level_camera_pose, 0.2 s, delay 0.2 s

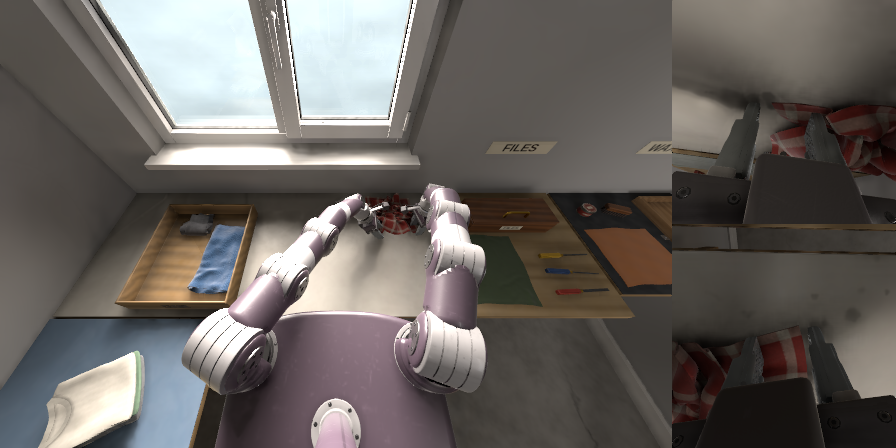R 361 834 563, 0 100 0, 20 0 -98, 44. L 191 829 541, 55 84 1, 0 -1 100, 44. Base. Head 0 55. Camera 1647, 0 82 57, 100 0 0
R590708391500600500520500402044 L548707385555584501500499600044 B500500500 E500500

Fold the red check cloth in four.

R590709391500600499520499402000 L548708385554584500500500600000
